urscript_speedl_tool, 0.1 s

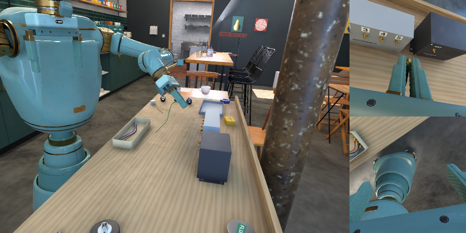R -304 94 598, 0 100 0, -50 0 -87, 110. L 47 242 781, 64 68 -36, -28 -22 -93, 7. Base. Camera 1255, 2 35 94, 100 -5 0

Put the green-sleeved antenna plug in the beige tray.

speedl(in_tool([0.000, 0.000, 0.000, 0.00, 0.00, 0.00]), a=5) # right
rq_move(0) # right
speedl(in_tool([-0.077, 0.029, -0.131, -0.32, -0.51, 1.25]), a=5) # left
rq_move(244) # left
set_base([0.000, 0.000, 0.00])
